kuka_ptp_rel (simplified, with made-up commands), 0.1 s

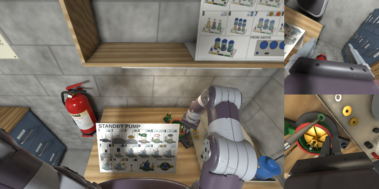R joints 13 34 30 87 1 28 -162, 459 -281 70, 1 0 -100, -52 -85 -1, 9. L joints 69 -10 22 136 0 32 -52, 137 387 216, 0 -1 -100, -30 95 -1, 94. Torso joints 804. Base. Camera 24 1 805, 72 1 -69, 1 -100 0

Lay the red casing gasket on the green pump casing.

R: PTP_REL {A1 -0.03, A2 -0.04, A3 0.06, A4 0.09, A5 0.00, A6 -0.10, A7 0.02}
R: GRIP(0.2)
